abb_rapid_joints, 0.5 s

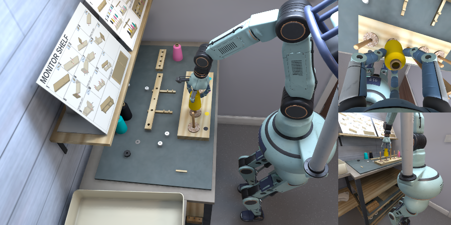R joints 16 3 123 3 38 92, 383 -110 1035, 16 -5 -99, -33 -94 -1, 42, tips 0 -29 146, 25 14 146, -25 14 146. Torso joints 283. Base. Camera 374 771 2053, 10 -61 -79, -100 -6 -8
MoveAbsJ [15.8,2.7,123.2,2.9,37.6,91.6], vmax, fine, tool0;
g_MoveTo 41.8;
Set_thumb [0.0,-28.6,146.3];
Set_index [25.2,14.0,145.8];
Set_middle [-25.4,14.5,146.4];
Set_torso [282.9];
Set_base [0.0,0.0,0.0];

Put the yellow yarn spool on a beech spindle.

MoveAbsJ [15.8,7.6,126.6,3.7,29.2,90.9], vmax, fine, tool0;
g_MoveTo 26.9;
Set_thumb [0.0,-12.8,139.9];
Set_index [6.8,4.5,137.4];
Set_middle [-6.8,1.1,136.9];
Set_base [0.0,-0.1,0.0];
